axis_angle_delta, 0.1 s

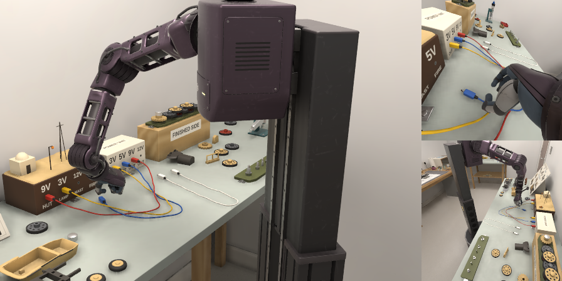R 309 -406 45, 14 -37 -92, -93 -37 0, 9, tips 15 24 90, 15 55 91, 5 36 62, -8 33 56, -18 33 50. Base. Camera 323 968 664, -21 -92 -32, -98 22 2

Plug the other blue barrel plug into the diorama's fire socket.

position: 0.9 -1.6 -2.7; rotation: 0.77 0.48 0.42 1.2; gripper: 0.9; thumb: 0.0 0.0 0.0; index: 0.0 0.0 0.0; middle: 0.0 0.0 0.0; ring: 0.0 0.0 0.0; little: 0.1 0.0 -0.1
base: 0.0 0.0 0.0
